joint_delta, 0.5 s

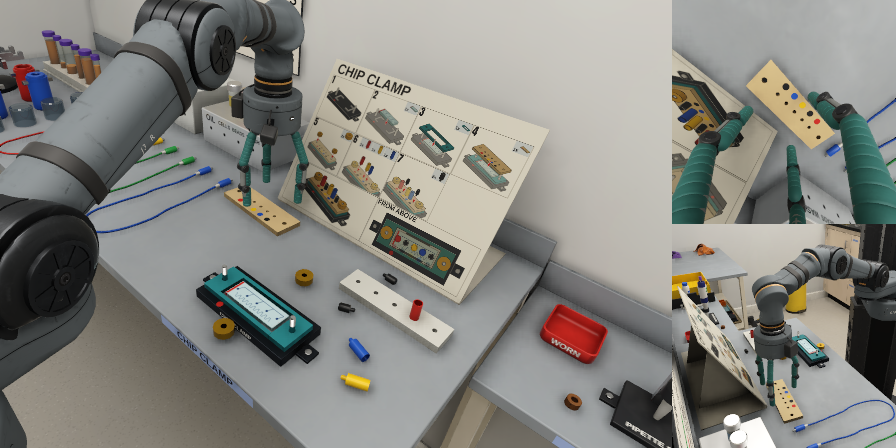R joints 55 -12 61 44 -26 90 -90, 523 -464 43, 0 1 -100, -37 93 1, 95. Torso joints 695. Base. Camera -195 -233 502, 72 -39 -57, -40 -91 10

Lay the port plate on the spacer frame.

R520479495556525435527500
